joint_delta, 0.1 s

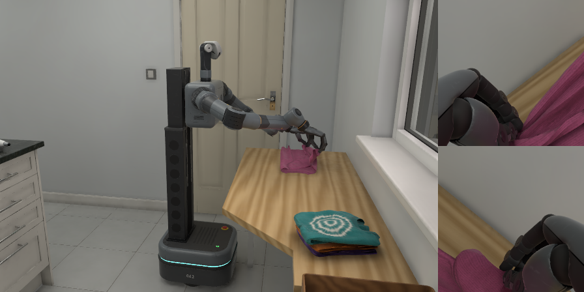R joints 57 61 -66 103 35 -54 66, 684 -168 102, 17 1 -99, 98 8 17, 0, tips 16 47 119, 24 58 125, 6 57 125, -13 50 121. L joints 31 47 -55 107 -8 -59 78, 638 130 46, 42 0 -91, -91 -1 -42, 0, tips 15 -49 120, 24 -53 123, 6 -57 125, -13 -50 121. Torso joints 599. Base. Camera 552 -2085 614, -19 95 -26, 98 20 0

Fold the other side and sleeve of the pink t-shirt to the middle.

R477512509542441471559500t506527484i498476489m500488494r500500500 L497500500502494500502500t507473484i498519490m500513494r500500500 B500500500
